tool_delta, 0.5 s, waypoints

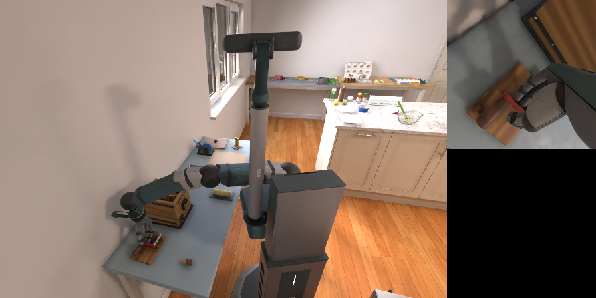R -408 857 625, 1 82 -58, 24 56 79, 22, tips 15 28 124, 21 66 125, 4 65 125. Base. Camera 908, -2 51 86, 100 4 0

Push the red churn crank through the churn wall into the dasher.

R502510512500499499499t500500500i500500500m500500500 B500500500
